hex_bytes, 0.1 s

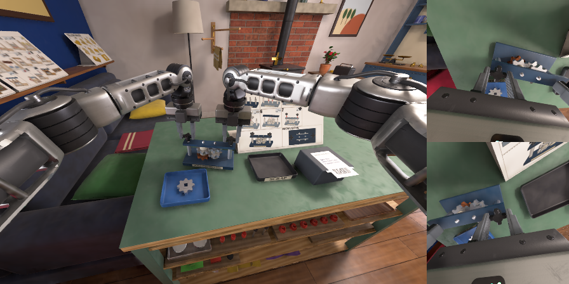R 65 299 427, 0 100 0, 99 0 -15, 35. L -98 298 447, 0 100 0, 99 0 -12, 35. Base. Head -1 36. Camera 415, 0 59 81, 100 0 0

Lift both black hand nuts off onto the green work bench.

8008008007FE7FE778C888008008008007FF783C88800800800800800
